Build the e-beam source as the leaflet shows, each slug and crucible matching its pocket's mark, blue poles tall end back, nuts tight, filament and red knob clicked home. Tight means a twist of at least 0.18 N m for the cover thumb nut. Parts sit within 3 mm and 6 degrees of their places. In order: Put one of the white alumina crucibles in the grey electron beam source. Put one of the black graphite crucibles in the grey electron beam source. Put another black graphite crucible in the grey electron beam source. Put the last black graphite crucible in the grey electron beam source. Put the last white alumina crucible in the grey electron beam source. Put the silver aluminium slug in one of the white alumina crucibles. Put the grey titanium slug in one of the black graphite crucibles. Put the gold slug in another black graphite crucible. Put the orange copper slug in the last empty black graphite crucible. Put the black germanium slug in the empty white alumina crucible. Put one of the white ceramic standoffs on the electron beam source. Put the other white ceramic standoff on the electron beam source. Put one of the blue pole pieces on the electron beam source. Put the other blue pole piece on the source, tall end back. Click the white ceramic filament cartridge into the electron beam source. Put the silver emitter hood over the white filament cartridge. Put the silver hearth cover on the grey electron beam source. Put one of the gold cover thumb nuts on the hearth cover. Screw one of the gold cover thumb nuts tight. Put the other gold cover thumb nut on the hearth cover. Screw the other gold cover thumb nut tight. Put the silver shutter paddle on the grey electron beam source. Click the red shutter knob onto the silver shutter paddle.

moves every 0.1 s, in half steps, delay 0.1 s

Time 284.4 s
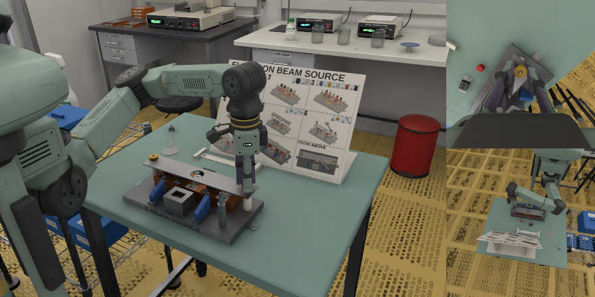C529 R511623432500600500504500400024e443582488

R500500500500494500500
hold
hold
hold
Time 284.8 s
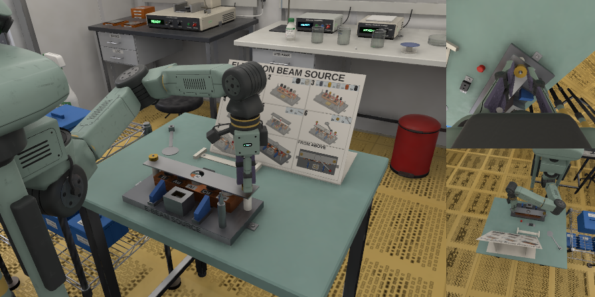C529 R511623432500600500504500400024e443582488

hold
R500500500500498500511
hold
hold
hold
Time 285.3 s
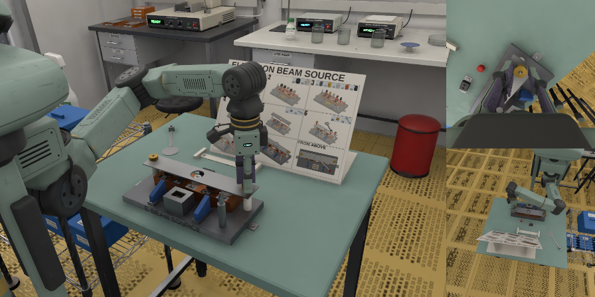C529 R511623432500600500505500400033e443582488

hold
hold
R498492502500498500500e494488499
R497474506500492500500e483460495
R490462519500480500500e468450496
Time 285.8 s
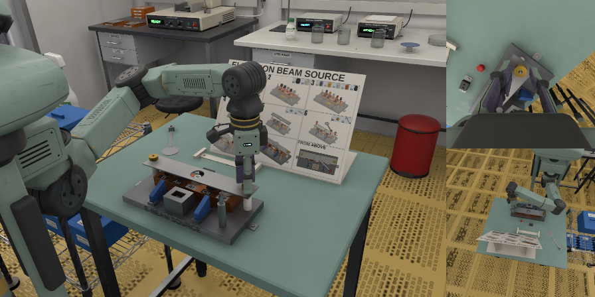C529 R511623432500600500505500400035e442581488

R478468541500462500500e450464505
R468482565498444500500e430478514
R460496582498430500500
R457504590500420500500
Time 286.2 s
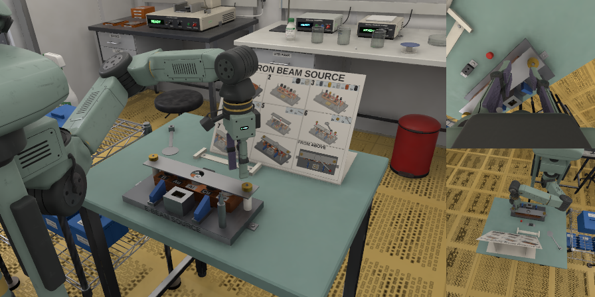C529 R506616440500600500531500405035e432573488

R457508588500416502500
R460508582500416502500
R461508578500416500500
R462508574502416500500
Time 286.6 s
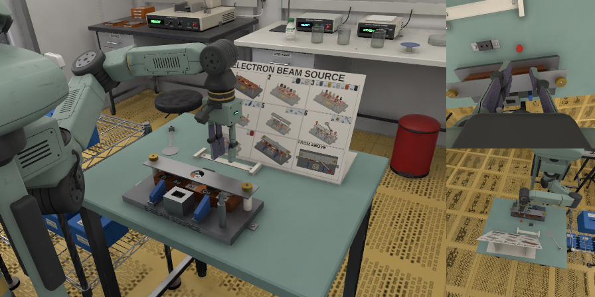C529 R496618461500600499585499447035e410570491

R464508573502416500500e445504500
R465508571500416500500e453512502
R467510569500416500500e454502496
R467508567500416502500
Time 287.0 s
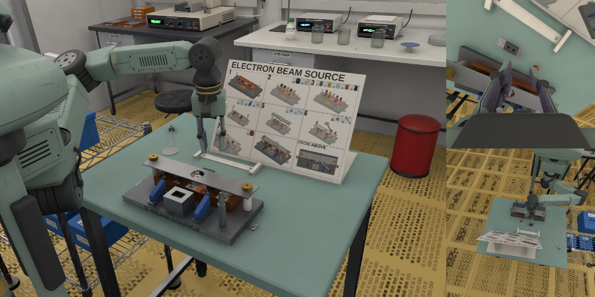C529 R489620476501600500600499507035e398571490

R468506565500418502500e463496493
R467506567500416500500e465514500
R468510565502416500500e468512498
R468508565502418500500e469496490
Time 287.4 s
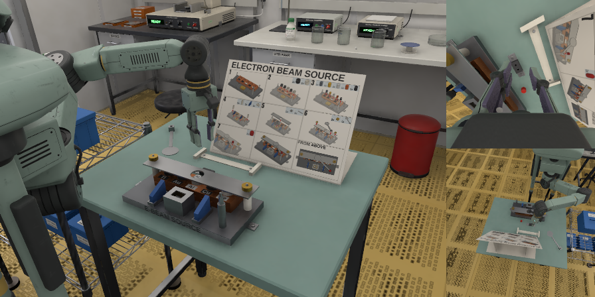C529 R481621491500600499576500565035e391572489

R468506565502418500500e472486487
R468506565500416500500e476502496
R468508565500418500500e481518503
R468510565500418500500e484510499
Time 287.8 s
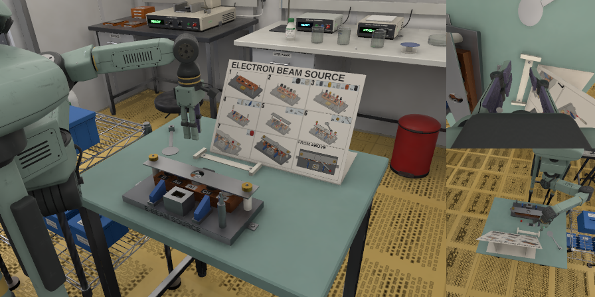C529 R475623503500600500531500595035e386571488

R467508567500418500500
R467506567502418500500
R465508571502416500500
R464508573502416502500
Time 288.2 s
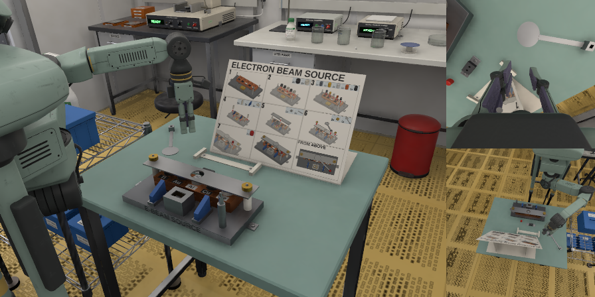C529 R467625519500600500462501593035e383571487

R462508576500416500500
R461510578500416500500e499522508
R459512582502416500500e503532515
R460516586502418500500e510520512
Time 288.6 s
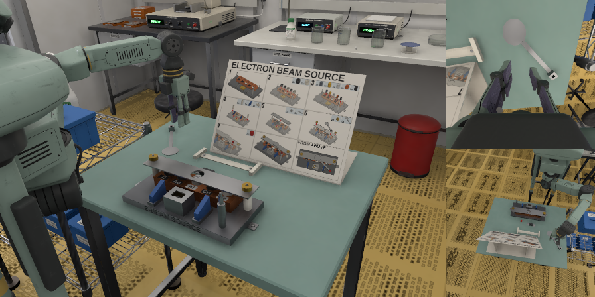C529 R460626534500600499419501559035e383573487

R460522586502424500500
R464530575502434500500
R474538552502450500500
R487532526502470500500
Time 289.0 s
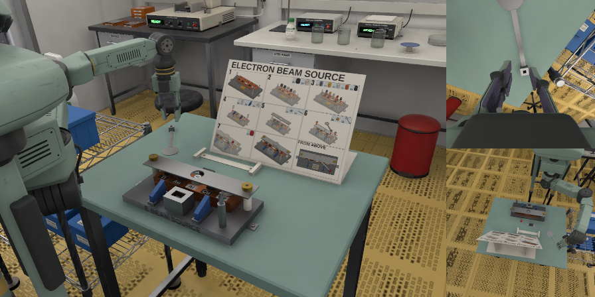C529 R451631552500600499400500506035e386577490

R496516509502488500500
hold
hold
hold
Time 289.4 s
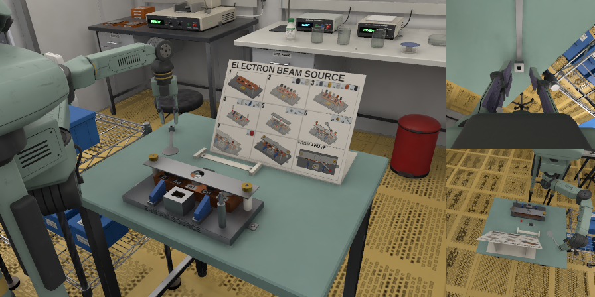C529 R449635555500600500400500492035e386579490

hold
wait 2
R504518499
R506534499
R506538501
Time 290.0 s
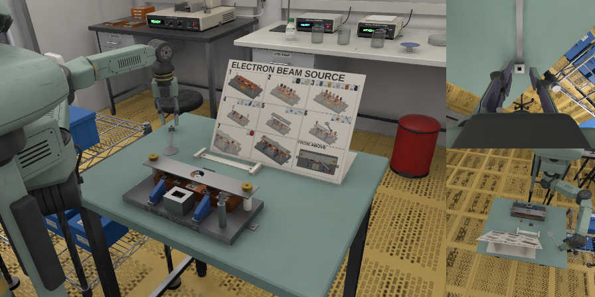C529 R450639555500600500400500492035e386580491

R502532500500500500478
R500518500
R500506500
hold
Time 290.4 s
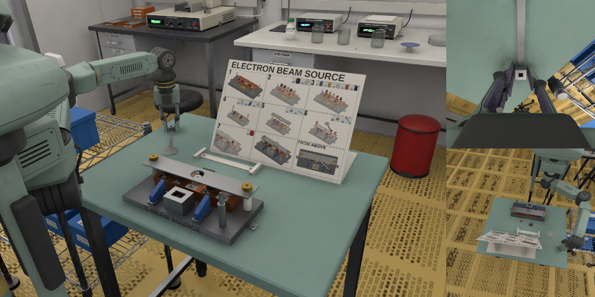C529 R450643555500600500400500492024e386582491

hold
hold
R500496498500502500500
R501476494500508500490
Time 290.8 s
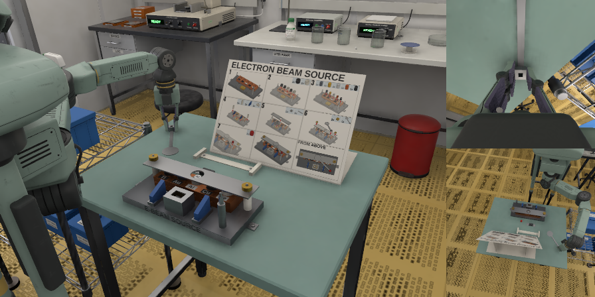C529 R450643555500600500400500492020e386582491

R504452487500514500500
R511440463500524500500
R519442439498534502500
R527454420498540502500
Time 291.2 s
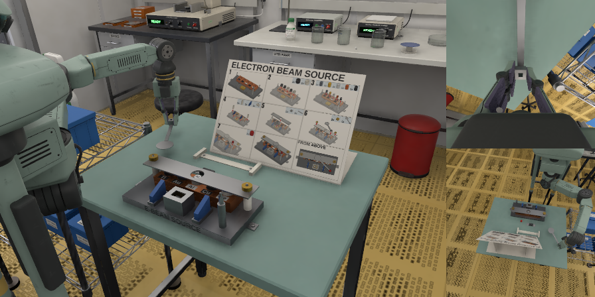C529 R452632548500600501400500510020e384576489

R531464408498546500500
R530474404498550500500
R530480402498554500500
R533482400498556500500
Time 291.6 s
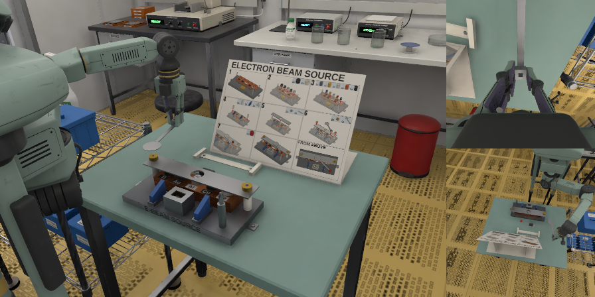C529 R458626530500600501408499540020e380572486

R535482397498560500500
R533484400498560502500
R533484400496562501500
R533484398496564501500
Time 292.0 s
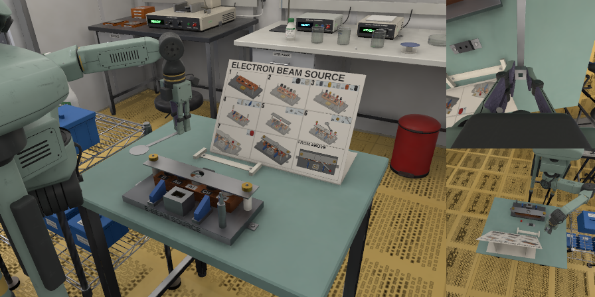C529 R465623509500600501434499575020e378570484

R533482398498566500500
R533482400498566500500
R533482398498566500500
R533484400498566502500
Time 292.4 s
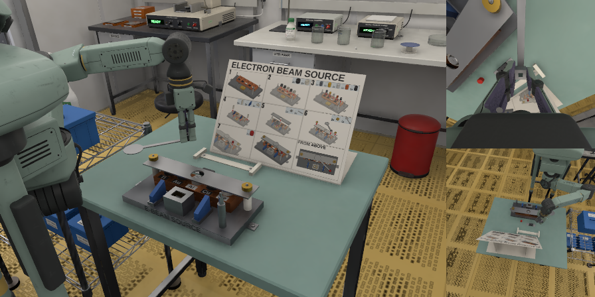C529 R472619487500600501477499597020e382570485

R533484398498566502500
R535484401498564500500
R533482398498564500500
R533482400498562500500
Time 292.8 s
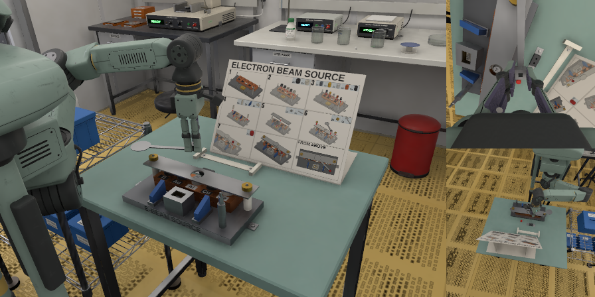C529 R479615466500600501526499597020e392569488

R533482400498560500500
R533482400498556500500
R532484402500554500500
R532484402500550500500
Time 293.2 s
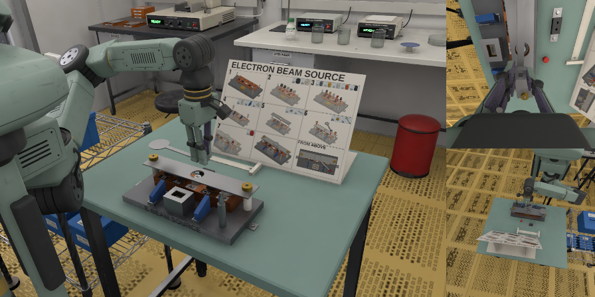C529 R486611444500600500564500576020e408568489

R533486400498548500500
R532492404498542500500
R528502416500536500500
R519516440500526500500
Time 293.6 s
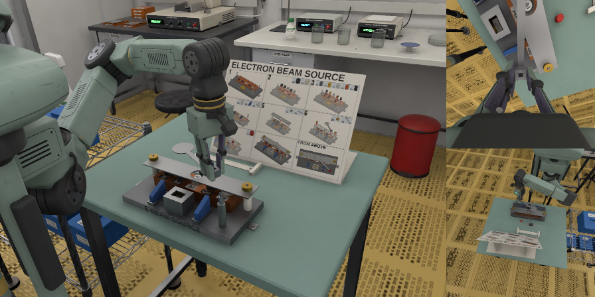C529 R494609421500600501588500548020e432564484

R511524463498518500500
R504518487
hold
R500500500500500500500
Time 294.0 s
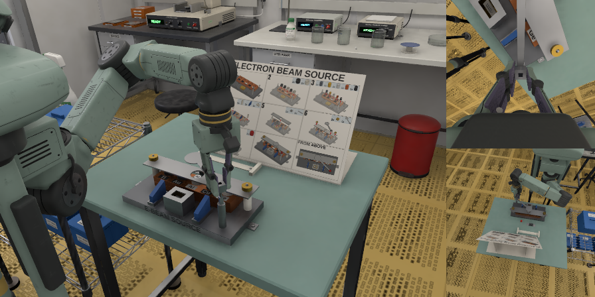C529 R495613416500600500592500540020e436565484

hold
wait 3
R500502500
R500506500
R500508502
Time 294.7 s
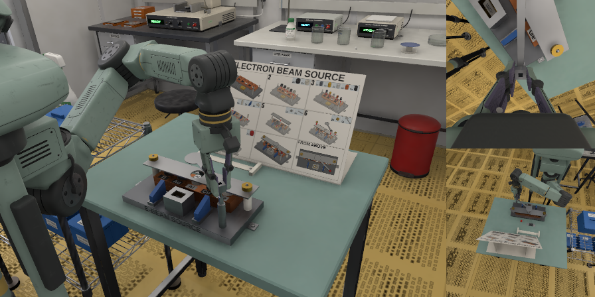C529 R495613416500600500592500540020e436565484

R502510502
R502510500
R500510500
R500510500
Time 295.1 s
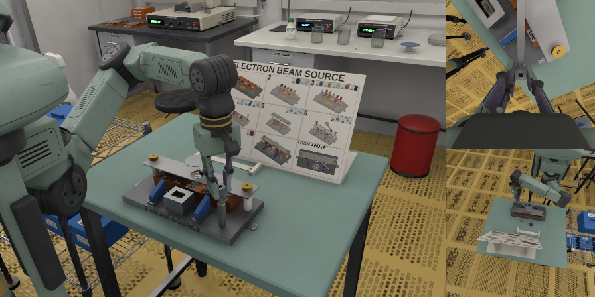C529 R496615416500600500592500540020e437566484

R500512500
R500512500
R500510500
R500510500
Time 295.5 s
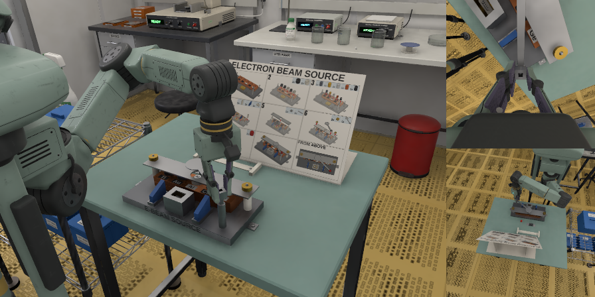C529 R496618416500600500592500540020e437567484

R500510500
R500510500
R500510500
R500512500
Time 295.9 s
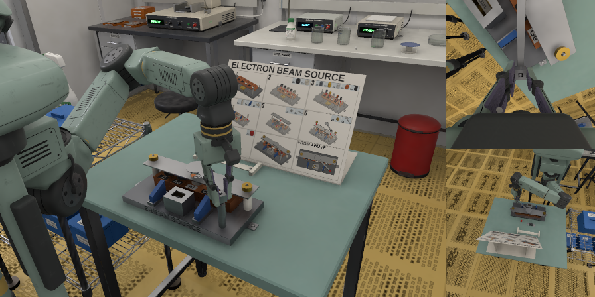C529 R496620416500600500592500540020e437568485

R500512500
R500508500
hold
hold
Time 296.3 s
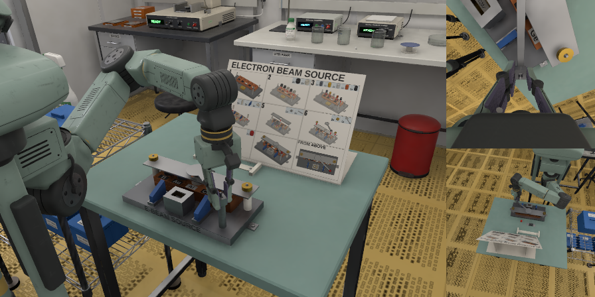C529 R496622416500600500592500540020e437569485

R500500500
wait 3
R500500500500500500510
R500500500500500500509
hold
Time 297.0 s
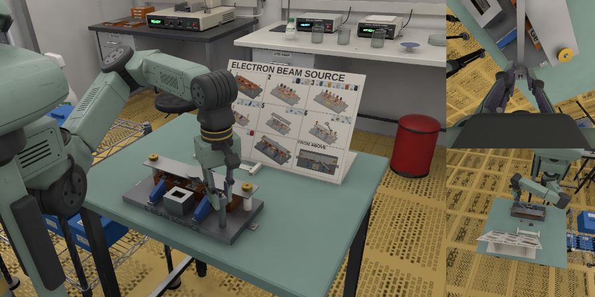C529 R496622416500600500592500540024e437569485

hold
R500492500
R500470500500502500500
R501452508500504500500
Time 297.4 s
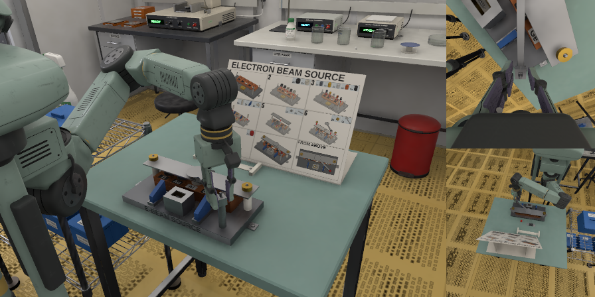C529 R496621416500600500592500540029e437568485

R504448525500510500500
R506456544500518500505
R512468569500524500500
R515482586502528500500
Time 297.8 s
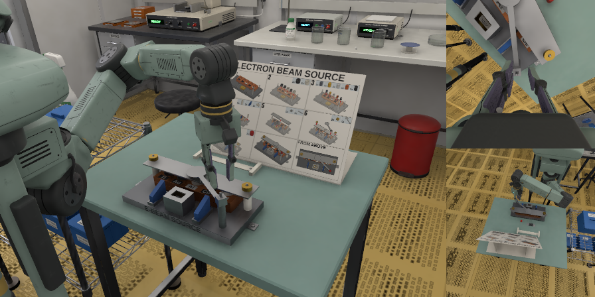C529 R496610423500600499595500531031e434568485

R515494594502532500500
R513506594500534500500e463518515
R514520592500536500500e461514513
R513532586502534500500e467516512
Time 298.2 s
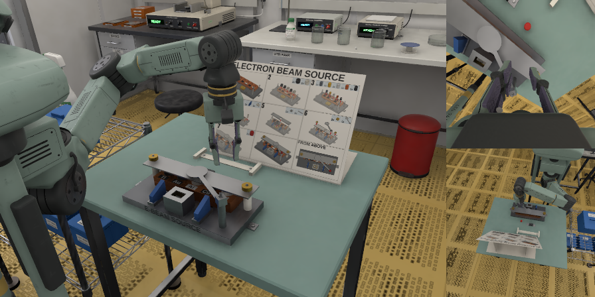C529 R500610446500600499600500504034e425574491

R512552577502534500500e470516511
R510568565502534498500e471526513
R508584546502532498500
R505586529502526500500
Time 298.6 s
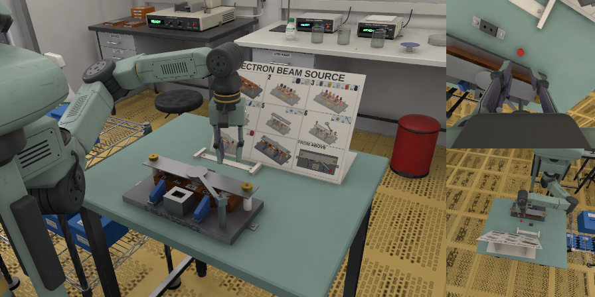C529 R502622459500600500598500481034e421578493

R502572513500520500500
R499550504500512498500
R500524500
hold
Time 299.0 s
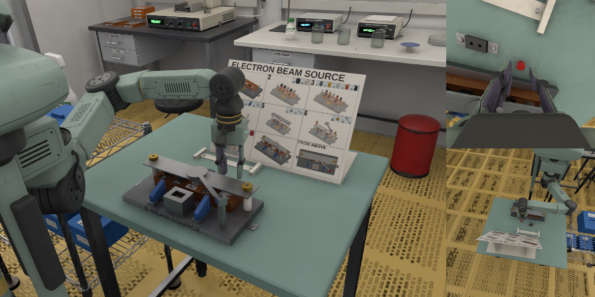C529 R502636462500600500595500469034e419588495

R500500500500500500500
hold
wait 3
R500516500
R500532500
